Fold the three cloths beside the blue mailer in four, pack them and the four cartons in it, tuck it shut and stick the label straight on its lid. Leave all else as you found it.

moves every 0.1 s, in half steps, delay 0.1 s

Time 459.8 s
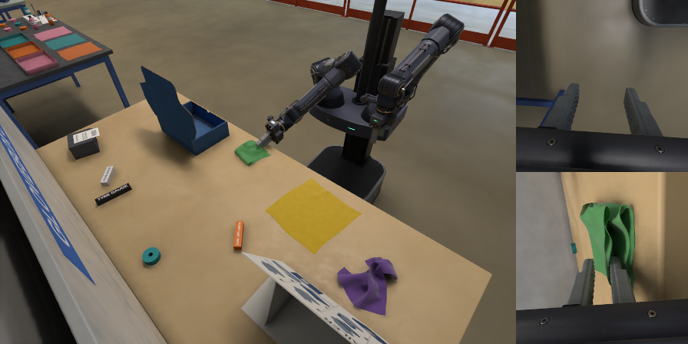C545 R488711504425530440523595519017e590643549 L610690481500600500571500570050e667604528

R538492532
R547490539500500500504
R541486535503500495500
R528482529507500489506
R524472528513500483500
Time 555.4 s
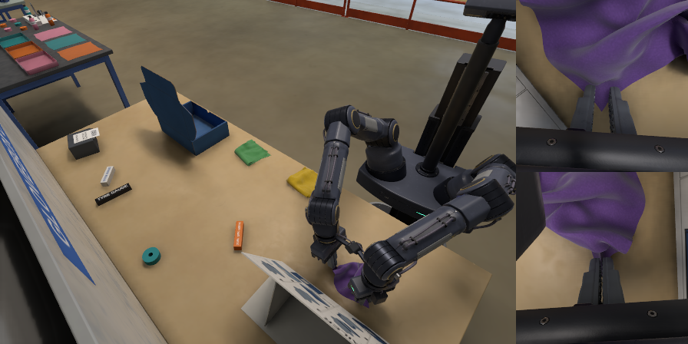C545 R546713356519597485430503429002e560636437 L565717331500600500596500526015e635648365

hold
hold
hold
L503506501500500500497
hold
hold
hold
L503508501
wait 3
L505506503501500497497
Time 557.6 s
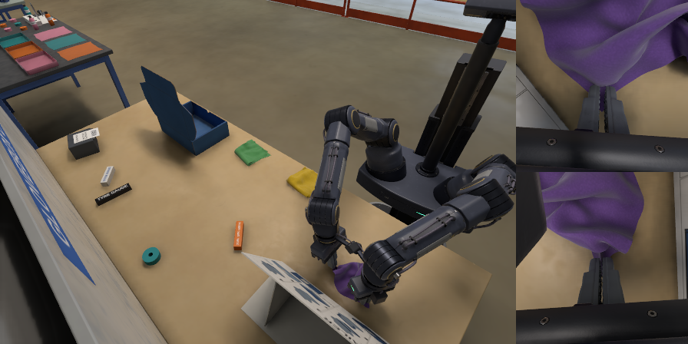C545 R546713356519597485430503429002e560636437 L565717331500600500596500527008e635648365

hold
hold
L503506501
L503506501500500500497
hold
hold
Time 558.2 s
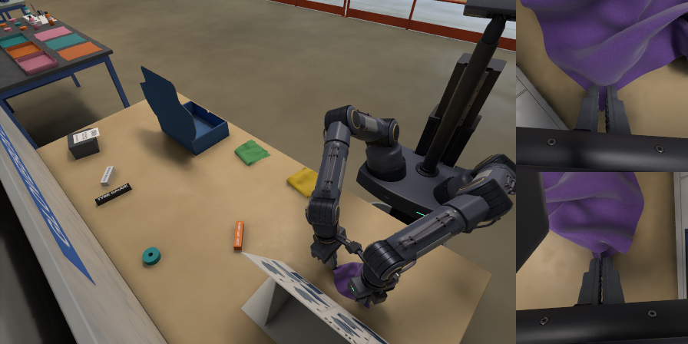C545 R546713356519597485430503429002e560636437 L565717331501600500596500527008e635648365

L503508501500500500506
hold
hold
L504506501
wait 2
L503508503
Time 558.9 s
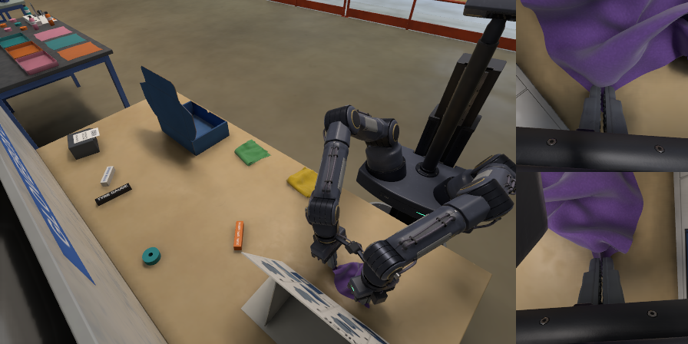C545 R546713356519597485430503429002e560636437 L565717331500600500596500527003e635648365

L503508503501500497495
hold
hold
L504508501500500500500
hold
L504506501
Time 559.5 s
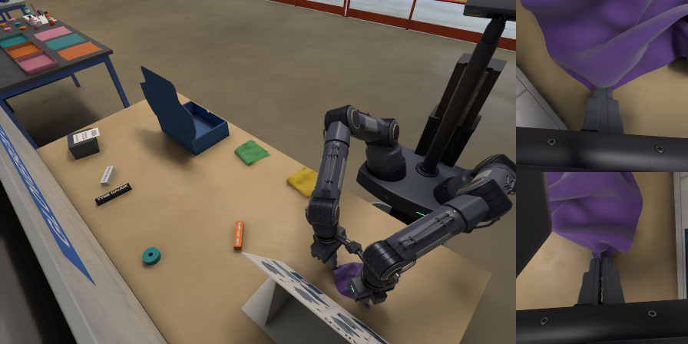C545 R546713356519597485430503429002e560636437 L565717331501600500596500527000e635648365

hold
hold
hold
L503508501
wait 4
L504500501500500500510
L504494501500500500514
L504490501
L503486503500500500526
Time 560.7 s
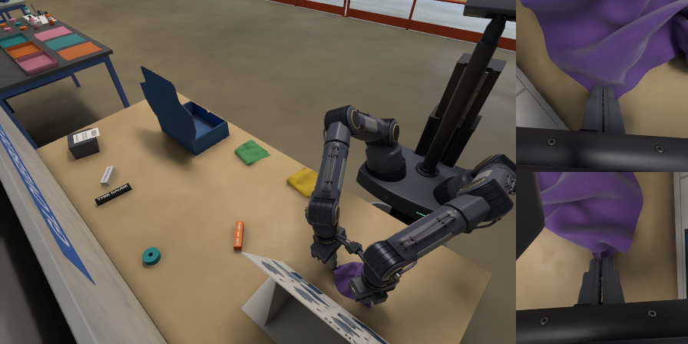C545 R546713356519597485430503429002e560636437 L565716331501600500596499527014e635648365

L501488504
L501492504500500500506
L501496504
L501496504
hold
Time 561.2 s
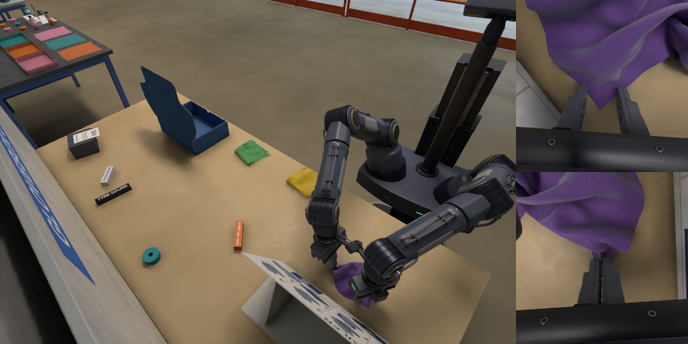C545 R546713356519597485430503429002e560636438 L565715331501600500596499527032e635647365

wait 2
L503500501
L502502499499500503503
L502502499
L503502501501502502504
L501504502
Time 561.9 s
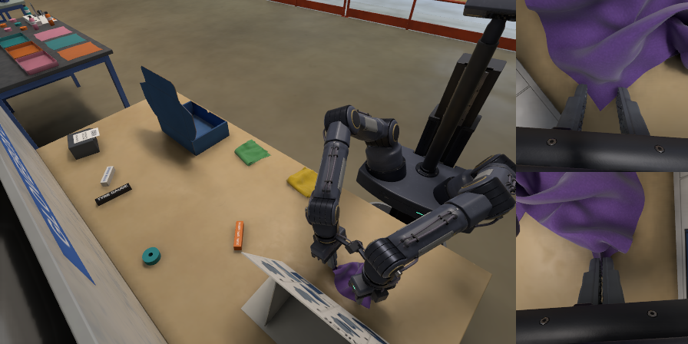C545 R546713356519597485430503429002e560636438 L565715331500600500596500527036e636647365

hold
L503500501
hold
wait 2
L503502501
L503506501498498501500
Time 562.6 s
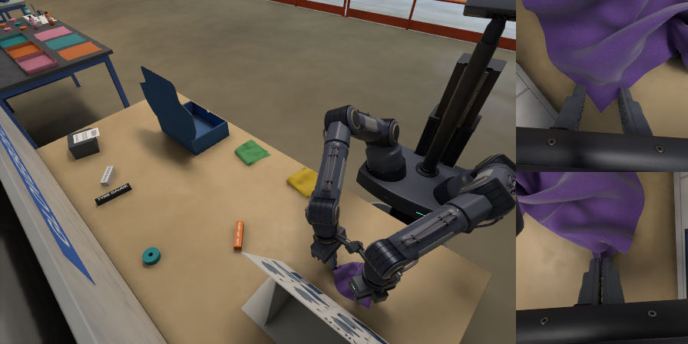C545 R546713356519597485430503429002e560636438 L565716331500600500597500526036e636647365

L502510499
L500508500500498500500
L501508502
hold
hold
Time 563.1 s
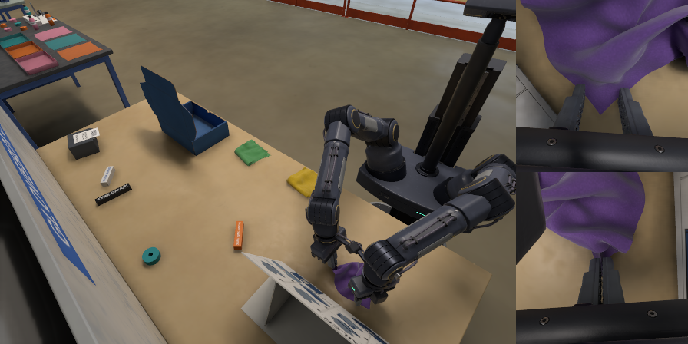C545 R547713356519597485430503429002e560636437 L565717331500600500596500527037e635648365

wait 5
L503508501500500500496
hold
hold
hold
hold
L501506502
hold
hold
L503508501500500500496
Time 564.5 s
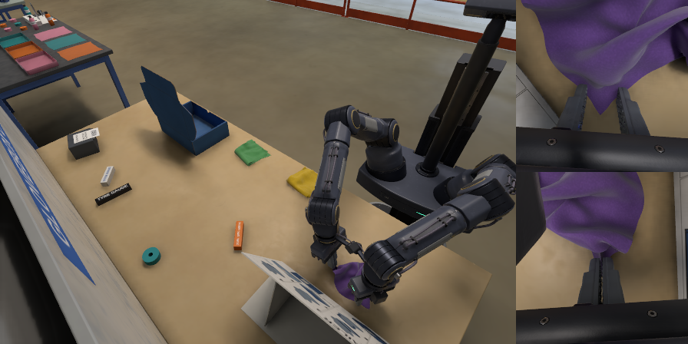C545 R546713356519597485430503429002e560636437 L565717331500600500596500527033e635648365

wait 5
L503506501500500500496
hold
L503508501
hold
hold
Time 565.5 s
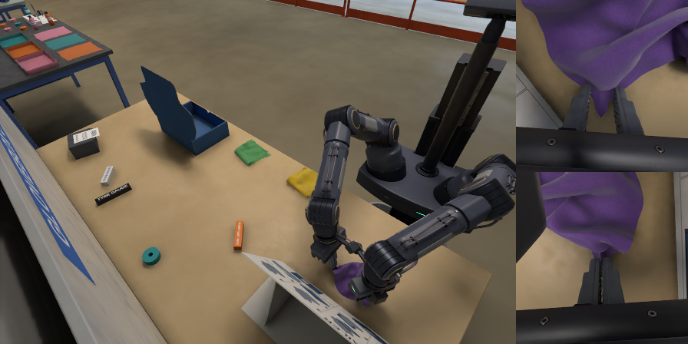C545 R546713356519597485430503429002e560636437 L565717331500600500596500527025e635648365

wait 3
L503508501500500500496
hold
hold
L503506501
hold
L503508501
hold
hold
L503508501500502500496
hold
L503506501
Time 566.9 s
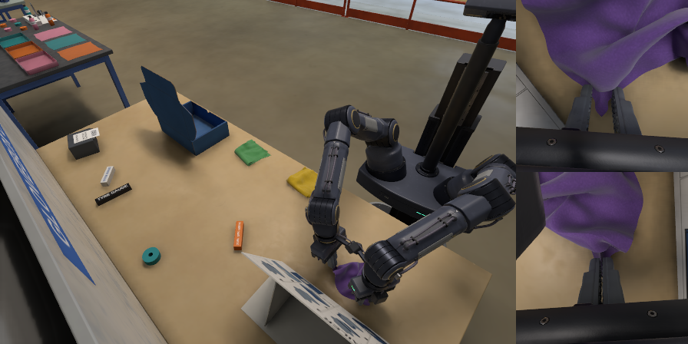C545 R546713356519597485430503429002e560636437 L565717331499600500596500527021e636648365

hold
L503508501
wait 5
L503508501500500500496
hold
L503508501500500500496
hold
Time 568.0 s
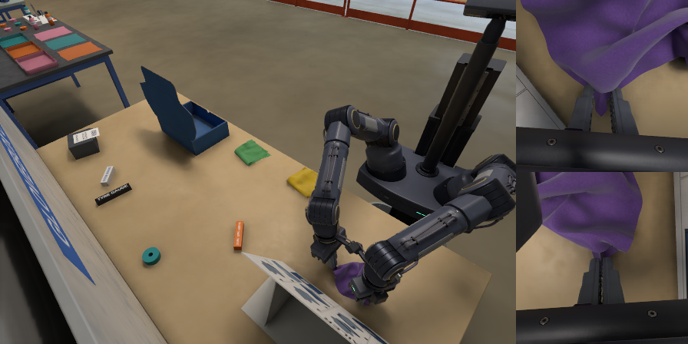C545 R546713356519597485430503429002e560636437 L565717331499600500596501527018e636648365

hold
L503508501500500500497
hold
hold
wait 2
L503506501499500498497
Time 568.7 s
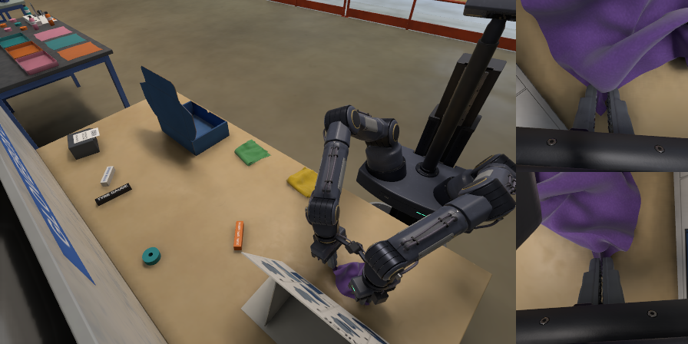C545 R546713356519597485430503429002e560636437 L565717331499600500596501527012e636648365

L503506501499500498507
L501508502
hold
hold
L503508501
L503508501500500500497
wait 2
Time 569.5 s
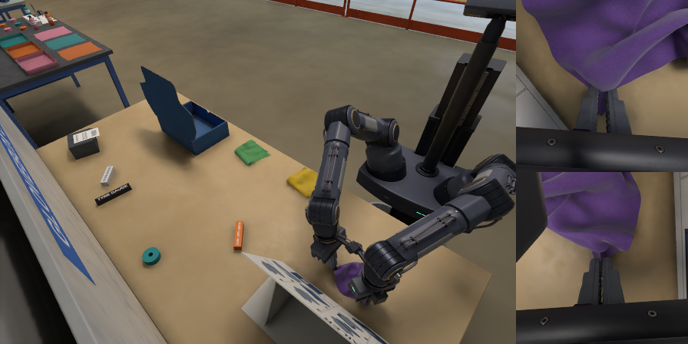C545 R546713356519597485430503429002e560636437 L565717331500600500596500527009e635648365

hold
L503508503500500500504
hold
L503508501500500500495
hold
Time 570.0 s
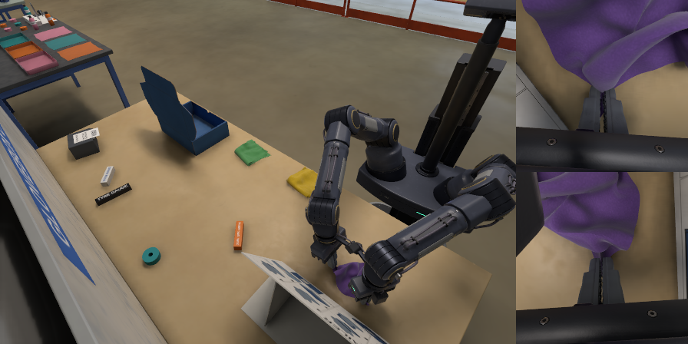C545 R546713356519597485430503429002e560636437 L565717331499600500596501527005e636648365

hold
hold
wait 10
L503506503
R501498502501498502500 L505504503
R501498502501496502500 L507502502500502500500
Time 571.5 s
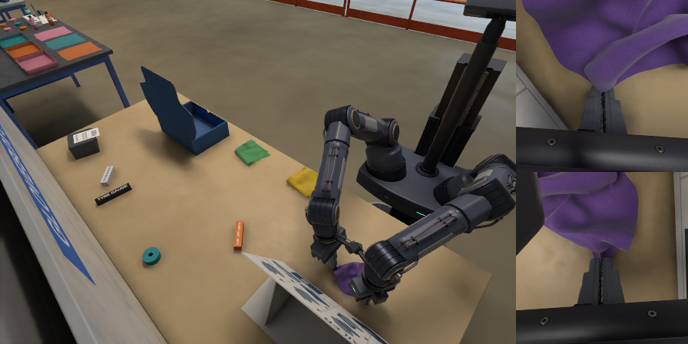C545 R546713356519597485430503429002e560636437 L565717331499600500596501527002e636647365

R501496502501496502500 L509496501
R501496502501494504500 L509490503500504500500
R501496504501492504500 L512484504498504501500
R502494506501490504500 L514480504498504501500
R500494506500490506500 L514478504498504501500
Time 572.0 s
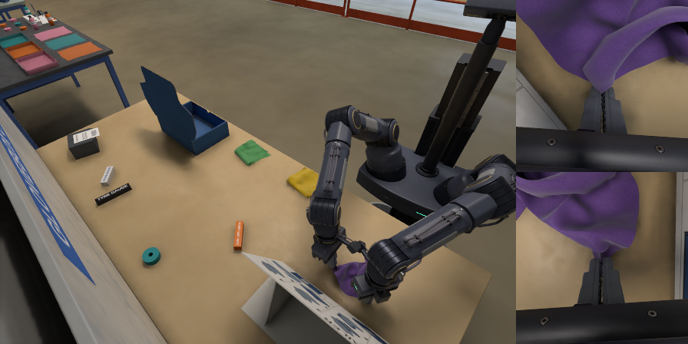C545 R546713357517598487433502426002e560635437 L567716331499600499597501525002e638644364

R500492506501488508500 L516476505500506500500
R502490506502486508500 L518470505499506503500
R502486508502484508500 L521468506499506503500
R501484510502484508500 L521466508498506501500
R504484511502482508500 L521466508498508501500
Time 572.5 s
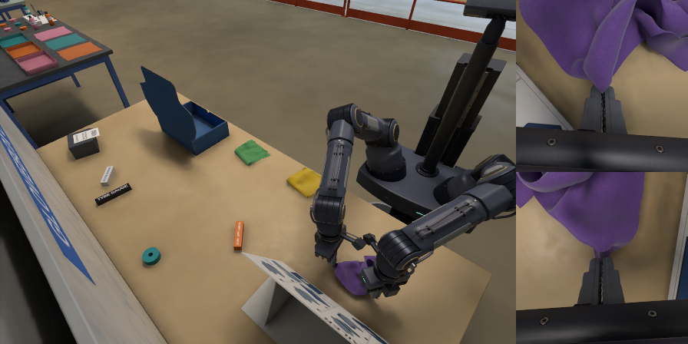C545 R546710358512599490443499418002e562634437 L571709332498600498598503520002e644637365

R504482513503482510500 L522466510498508501500
R504480513501482510500 L522466510498506501500
R504480513501482510500 L521464512498506501500
R504478513503482510500 L520464515499506503500
R507476515503482510500 L518464515499504503500
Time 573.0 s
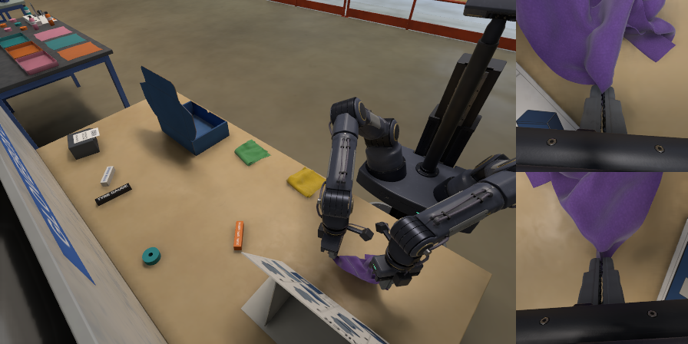C545 R547706361505600493458496410002e564630439 L577700334497600496599504514002e650629366

R505476515502482508500 L517464513499502503500
R507476515502482508500 L518464515497502503500
R507474515503482510500 L518466515
R507474516501484510500 L518464515496502501500
R507474516500488506500 L518464515496502501500
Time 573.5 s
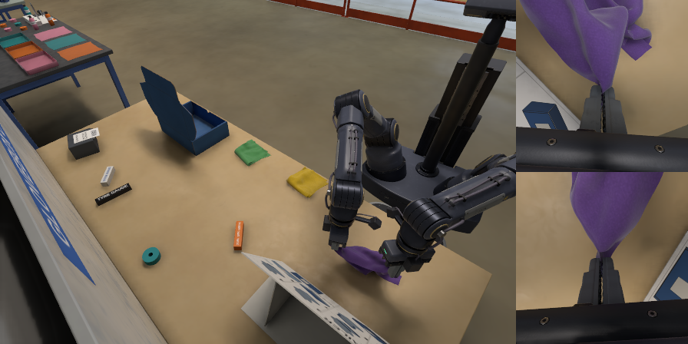C545 R548699365497600497476496403002e567624443 L582689338494600494599507511002e659621370

R509468516497492503500 L520464517497502503500
R510464518497496503500 L520466517
R513460521497496505500 L519466519499502503500
R514458523497494505500 L517466520497502503500
R515454527497494503500 L519464519
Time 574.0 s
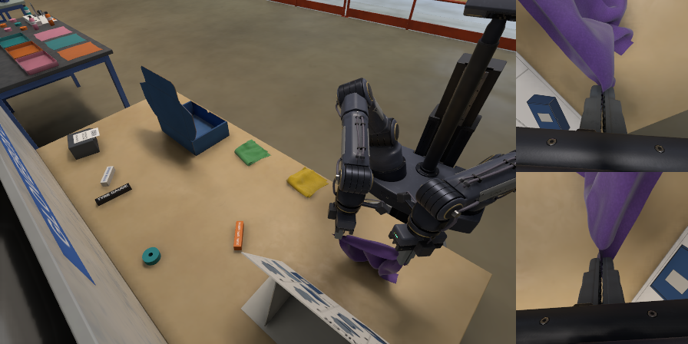C545 R551689370493600494482493402002e570617451 L586680343491599492599509509002e666615374

R516454529497496503500 L519466519496502501500
R518454528499496503500 L519468519497502503500
R519452527499496503500 L519468521497502503500
R519452527497496503500 L518470522
R520456529497494503500 L518472522498502501500
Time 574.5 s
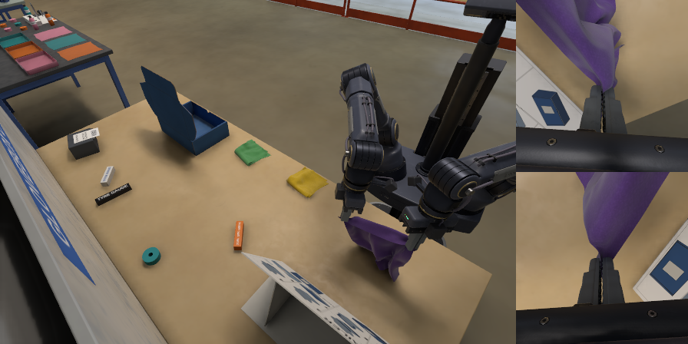C545 R555678376490599491486490401002e573612459 L591672347489599489599512507002e672611377

R520458529497494503500 L518472524497502503500
R520460529497496505500 L520474523497504503500
R522462529497496505500 L521474525
R523468530499496503500 L521474525498502501500
R523468530499496503500 L521474527498504501500
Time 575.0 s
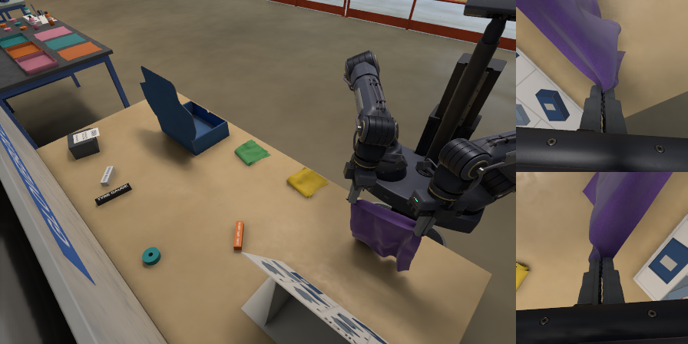C545 R560667384487598488491487401002e578607469 L596665353487598487599514505002e679607381

R523470532499496503500 L521476527498504501500
R523470532499496503500 L521476527498502501500
R524472534499496503500 L524478528498502501500
R524472534499496503500 L523480526496504501500
R523476532499496503500 L521480525
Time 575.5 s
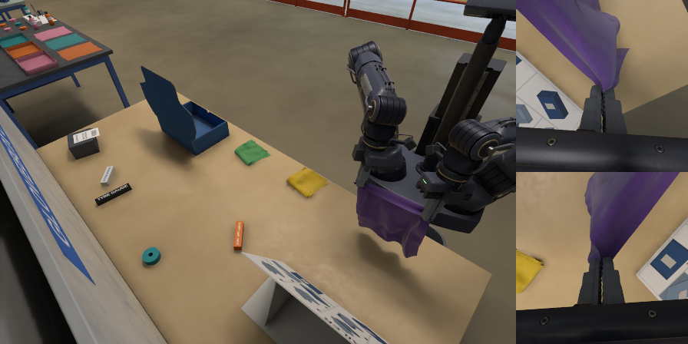C545 R566659393485598486495485401002e582604479 L602658360486598485599515502002e687605386

R522478529499496503500 L520482523499502503500
R519482527499496503500 L518486522499502503500
R519484525 L517486520498502501500
R516488522501498502500 L516488516
R512488517501498502500 L513492513500502500500
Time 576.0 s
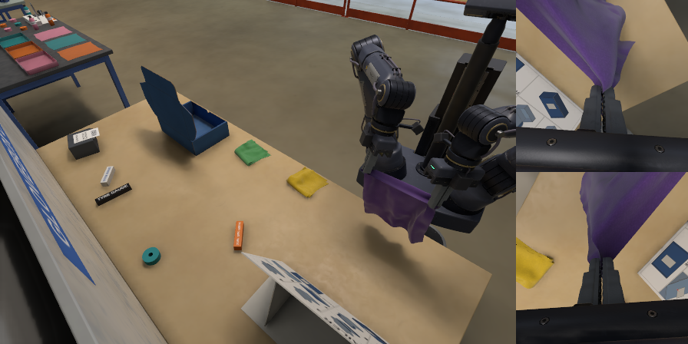C545 R572654400483597484499483401002e586603488 L606654366483597484599517499002e693603389

R511490513 L510492511
R511492513500498500500 L509492510498502501500
R506496511 L506496506
R502496508
R501498504499500503500 L503498501
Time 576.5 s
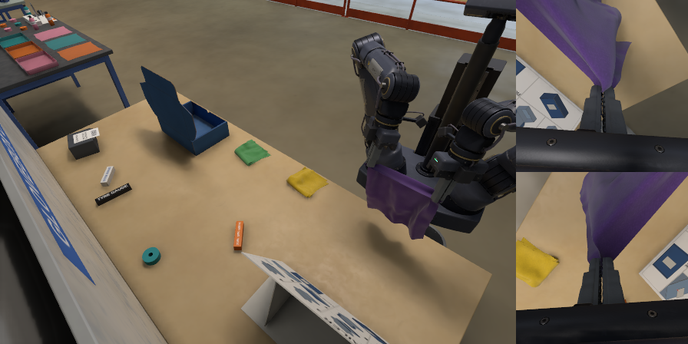C545 R575652403483597484501483401002e587603491 L609652369483597483599517497002e696603391

hold
hold
hold
hold
hold
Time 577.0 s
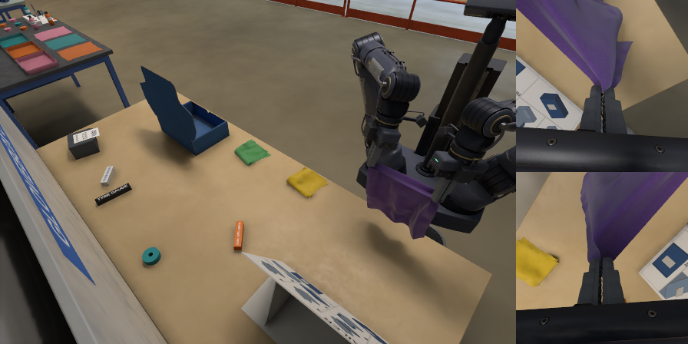C545 R575651404483597483501483401002e587603492 L609652369483597483599517497002e696603391

hold
hold
hold
hold
hold
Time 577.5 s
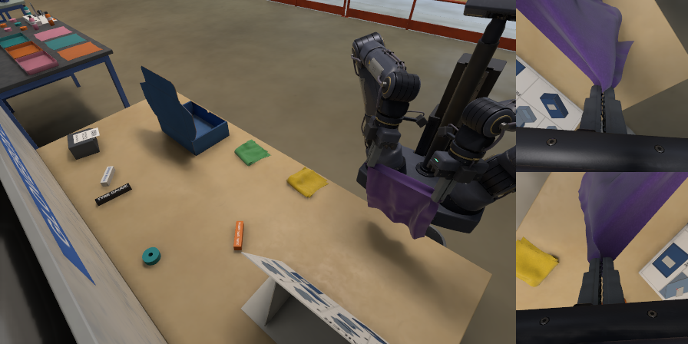C545 R575651404483597483501483401002e587603492 L609652369483597483599517497002e696603391

hold
hold
hold
R501498502 L503500501
R503498503 L505500503
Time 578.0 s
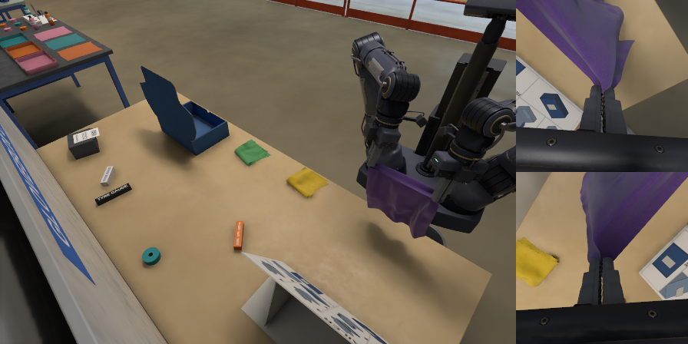C545 R575651404483597483501483401002e587603492 L609652369483597483599517497002e696603391

R506498506502500499500 L508498506
R508498510 L509498510
R511500513 L513498513
R515500514 L515498514
R518500517 L518498517501500497500
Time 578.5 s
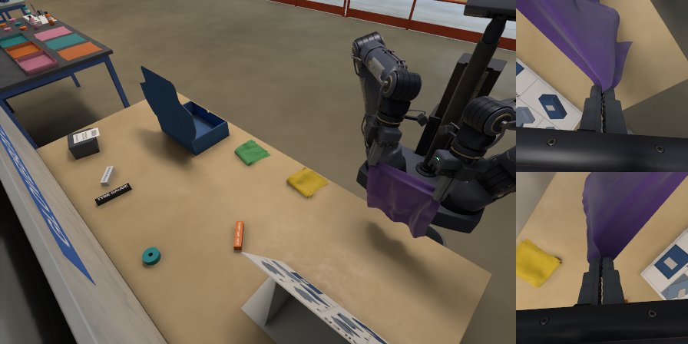C545 R576651405483597484501483401002e588603493 L610652371483597483599517498002e698603392

R519498519 L519500519
R522498522502500499500 L520498523
R525500524 L523498524
R525500525501500497500 L525498525
R528500527 L528500529501500497500
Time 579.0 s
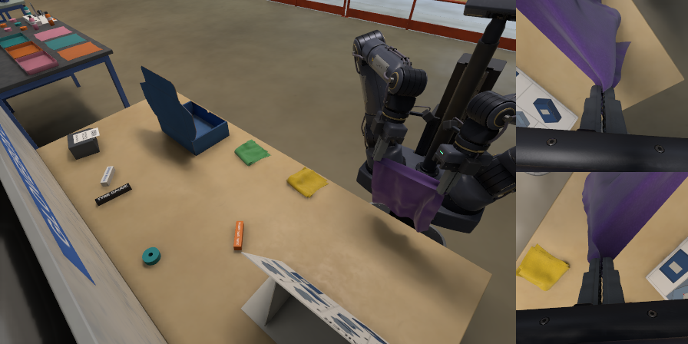C545 R582652410483597484500484401002e590603497 L615652376484597484599516498002e702602394

R528500529502500499500 L528498529
R531502530502500499500 L529500531
R531504530503500497500 L531500532503500497500
R532508534504500494500 L532504534505500496500
R535516535504500494500 L533516536505500496500
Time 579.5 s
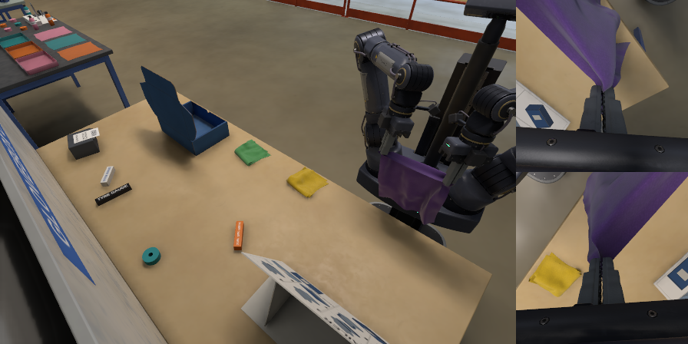C545 R590653418486598486500486401002e593604505 L624653384486598486599514498002e711603398

R535528535506500494500 L535528535504500494500
R531538532506500494500 L533538531506500494500
R528544527506500494500 L527544525506500494500
R519546519506498494500 L519546519506500494500
R510546511506498494500 L512546511506500494500
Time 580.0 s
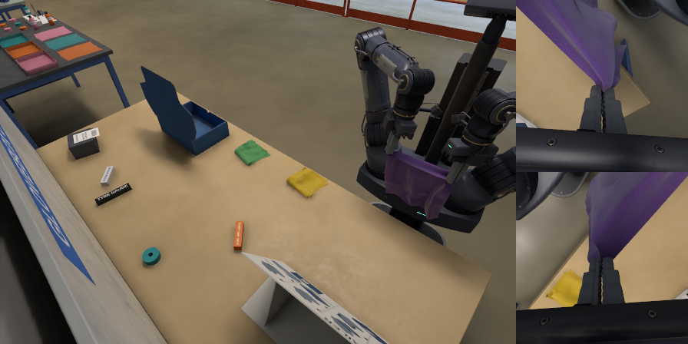C545 R599662427491599492499492400002e594605509 L632662392491599491600509499002e715604401

R504546505504500494500 L506546504506500494500
R503548501504500494500 L503548503506500494500
R503550501505500496500 L503552503504500494500
R501550502505500496500 L503552501505500496500
R501552504504500494500 L503552501505500496500
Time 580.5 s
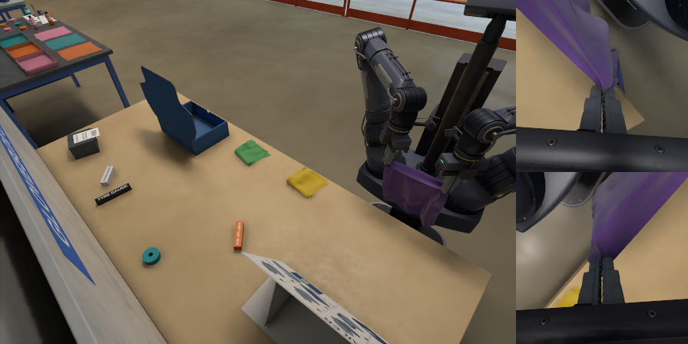C545 R600676428496600497500497400002e593604505 L633676394497600496600503499002e712603399

R503552503504500494500 L503552501505500496500
R503552501505500496500 L503552501504500494500
R501552502505500496500 L500552500504500494500
R497552499504500494500 L497550499504500494500
R495552497506500494500 L497552497506500494500
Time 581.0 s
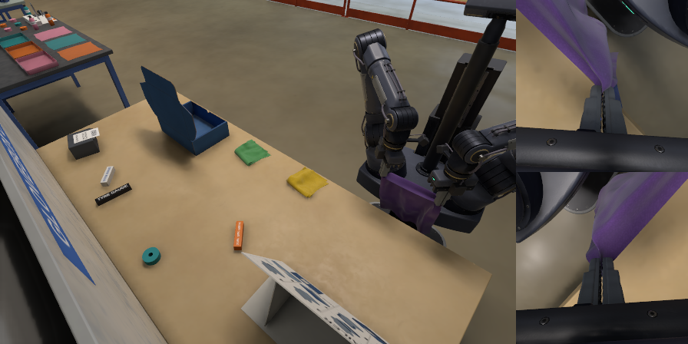C545 R600691428501600502499502400002e590603498 L633691394502600501600498499002e704603394

R494548494506500494500 L494550494506500494500
R491546490504500494500 L492546490504500494500
R485542486506500494500 L487540485506500494500
R482534483506500494500 L482536483506500494500
R475528475508500493500 L475530475508500493500
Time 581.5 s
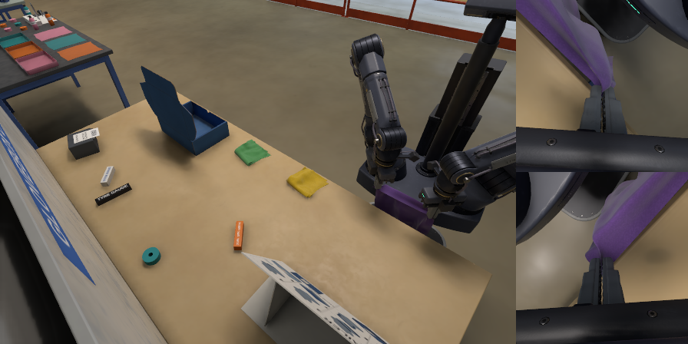C545 R597702425507600507500507400002e585603487 L631702391507600506600493499002e694604388

R471524469508500493500 L471524469508500493500
R469520468506500494500 L470518468506500494500
R467514471504500494500 L469514468503500495500
R467510471503500497500 L467510469503502497500
R467508469503500497500 L467508469503500497500
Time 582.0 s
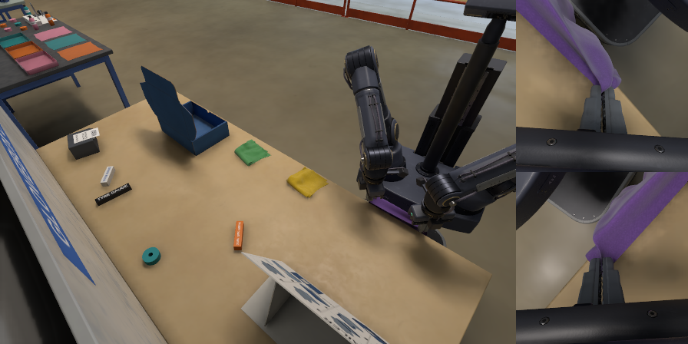C545 R588709416514598514500514401002e576608472 L622709382514598513599486498002e678609378

R466506467503500497500 L468506466503500497500
R465506465503500497500 L467506464503500497500
R465504465503500497500 L465506465503500497500
R465504465503500497500 L465504465503500497500
R466504467 L465504465501500497500
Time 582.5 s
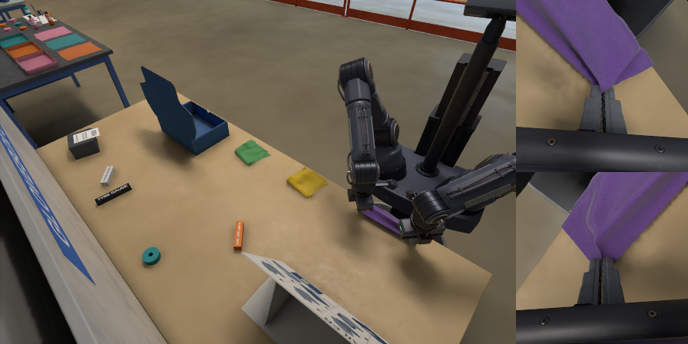C545 R579711408517597517501517401002e572612464 L613711373517597517599483498002e670614373

R465504465502500499500 L465504465501500497500
R465504465 L466504467
R465504465 L465504465
R465504465 L465502465498500501500
R466504467 L465502465
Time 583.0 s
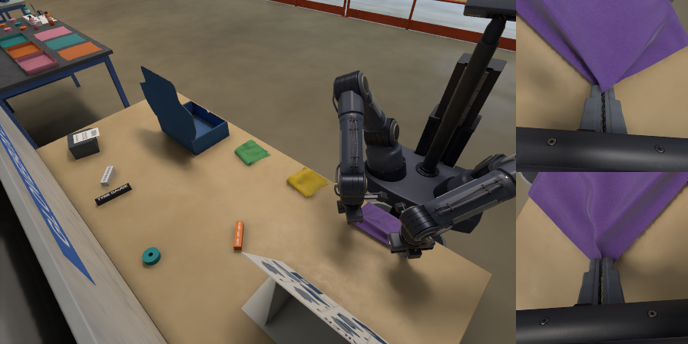C545 R569712398518597519501519402002e567618455 L603713364519597518598481498002e661621368

R464502466499500503500 L465502463499500503500
R465502465 L465504465499500503500
R465502465 L465504465
R465502465498500501500 L465502465498500501500
R466502467497500503500 L466502467496500501500
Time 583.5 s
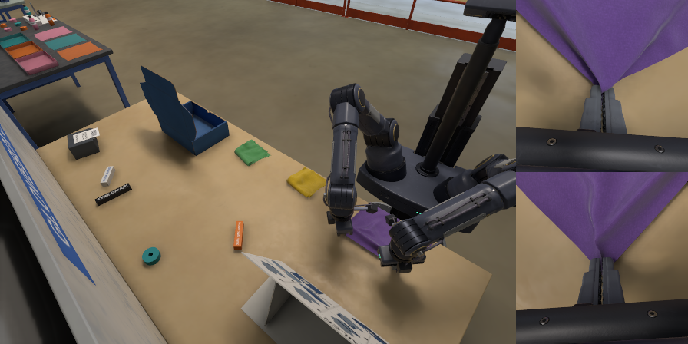C545 R558714387518597518500518402002e563626446 L592714353518597517598482498002e651631365

R469502470497498503500 L469502470497500503500
R472502471497498503500 L472502471497500503500
R474502473497500503500 L476502472497500503500
R477502476497500503500 L477502476495500504500
R479500480497500503500 L481500479
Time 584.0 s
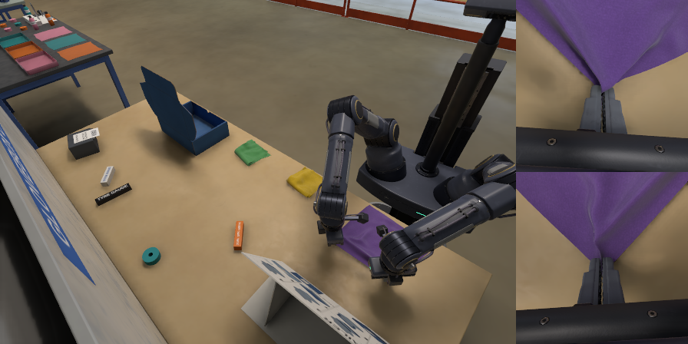C545 R550715379515598516501516401002e562631440 L584715344515598515599485498002e645637364

R482500483497500503500 L482500483497500503500
R484500484497500503500 L484500484
R487500487 L487500485499500503500
R488500489499500503500 L488500489
R491500490 L491500490498500501500
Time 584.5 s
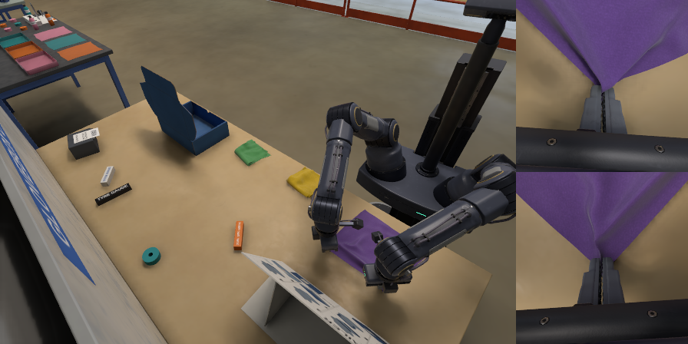C545 R545715374514598513500514401002e561634438 L579715340513598513599487499002e642641364

R494500494499500503500 L494500494
R496498495 L497500497498500501500
R499498498 L499498498
hold
hold
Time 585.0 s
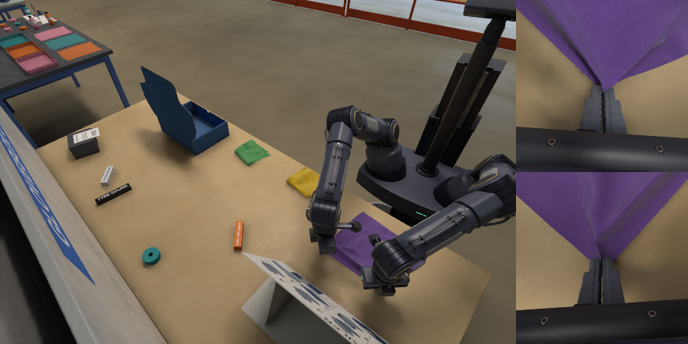C545 R543715372512598513500513401002e561635436 L577715338513598512599487499002e640643364

hold
L503498501499500503500
R501500502498500501510 L503498501499500503510
R500500500498500501507 L501498502499500503507
R500500500497500503516 L500500500499502503515
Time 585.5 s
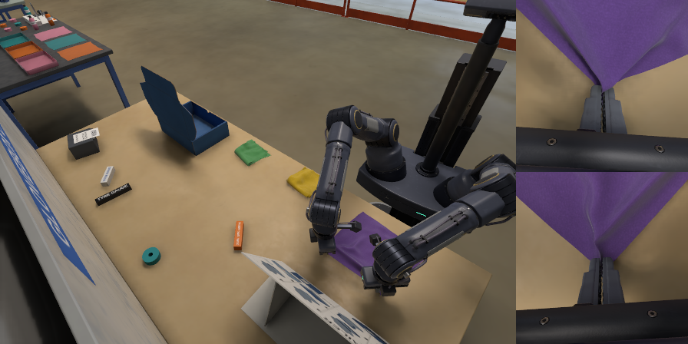C545 R543715372512599512500512401006e561635437 L577715338512599511599489499002e640642364

R500500500497500503500 L500500500497502503500
R500498500495500504521 L500500500496500506527
R494498500494500506500 L500498494494500506500
R489496499492500509528 L500496487492500509534
R483488499490500509500 L501488483490500509500
